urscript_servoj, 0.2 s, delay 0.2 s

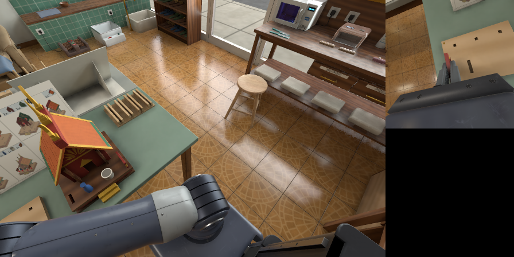R joints -69 68 38 -39 65 84, 431 598 89, 61 -1 -79, -2 -100 0, 7. Torso joints 466. Base. Camera -6 103 684, 43 -43 -79, -70 -71 0
servoj([-1.1974, 1.1853, 0.6565, -0.6839, 1.1365, 1.4593])
rq_move(238)
set_torso([0.466])
set_base([0.000, 0.000, 0.0000])

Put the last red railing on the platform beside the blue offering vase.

servoj([-1.1984, 1.1771, 0.6507, -0.6807, 1.1489, 1.4511])
rq_move(255)
